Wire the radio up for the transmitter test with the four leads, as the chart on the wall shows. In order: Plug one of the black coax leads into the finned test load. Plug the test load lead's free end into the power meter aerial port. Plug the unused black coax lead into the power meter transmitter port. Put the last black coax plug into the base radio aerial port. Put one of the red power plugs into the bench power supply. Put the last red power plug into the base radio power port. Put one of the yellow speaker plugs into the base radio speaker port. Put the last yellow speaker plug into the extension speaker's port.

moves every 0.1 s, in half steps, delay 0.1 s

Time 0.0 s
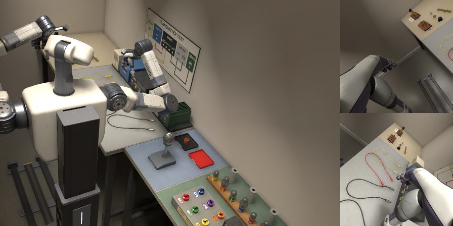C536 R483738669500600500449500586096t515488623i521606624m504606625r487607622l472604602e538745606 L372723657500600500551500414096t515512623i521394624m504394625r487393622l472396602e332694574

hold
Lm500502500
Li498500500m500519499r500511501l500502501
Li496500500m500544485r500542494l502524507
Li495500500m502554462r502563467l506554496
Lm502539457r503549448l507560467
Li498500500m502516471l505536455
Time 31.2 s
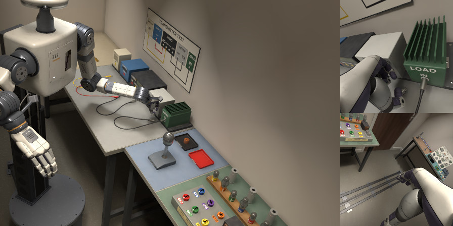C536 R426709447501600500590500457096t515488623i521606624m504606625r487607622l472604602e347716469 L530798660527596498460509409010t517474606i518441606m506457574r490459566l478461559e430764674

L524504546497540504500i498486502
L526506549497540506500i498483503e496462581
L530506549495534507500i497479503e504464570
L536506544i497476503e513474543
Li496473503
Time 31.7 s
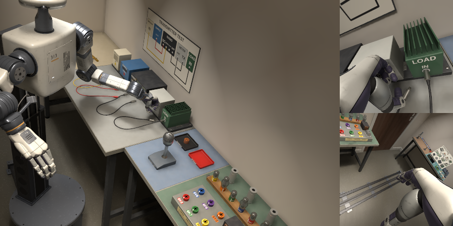C536 R425709446501600501590500457096t515488623i521606624m504606625r487607622l472604602e347716469 L527798662527596492434512426008t517474606i519445605m506457574r490459566l478461559e424758686

Li496471502
Li496469502
hold
L539504542493506511500
L538504550493518511500
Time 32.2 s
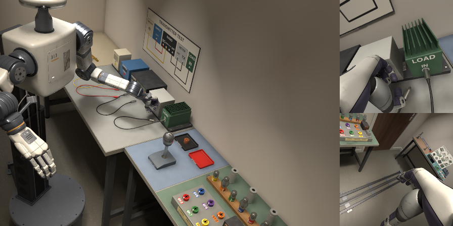C536 R426709446501600501590500457096t515488623i521606624m504606625r487607622l472604602e347716469 L527798662527596492433513427008t517474606i519445605m506457574r490459566l478461559e423758687

L539504560493532511500
L542504565493538511500
L513514510498498502500t500495500i496472504e502502498
Lt501495500
hold
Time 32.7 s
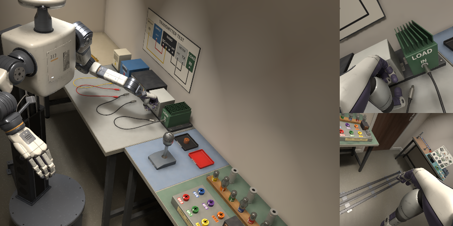C536 R426709447501600500590500457096t515488623i521606624m504606625r487607622l472604602e347716469 L525799662528595491424516437011t517471606i517434608m506457574r490459566l478461559e419756690

hold
L523500521i498486500
L520500520493496507500t499505500i498483499
L510502515495484507500
L499506510495470509500
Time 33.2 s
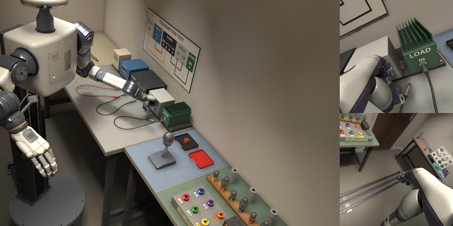C536 R427709447500600500590500457096t515488623i521606624m504606625r487607622l472604602e347716469 L525800662528596490426515434013t517471606i517431608m506457574r490459566l478461559e419757688

L497508510493462509500i499487499
L499508508491460509500i499494499
L501510508493460507500i500499499
L500512504495460507500i501504500e524520449
L498514502497460506500i501507500e526518449
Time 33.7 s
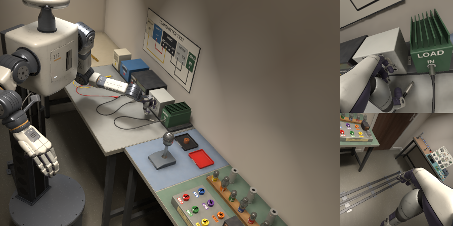C536 R428709448500600500590500457096t515488623i521606624m504606625r487607622l472604602e347716469 L523802663526596495451509414021t517474606i516419607m506457574r490459566l478461559e422763675

L496514500497460506500i501511500e526518449
L496514500497460504500i501509500e526516449
L498514502498460504500i501506500
L498514502498462504500e532506462
L498512502498466504500e533500486
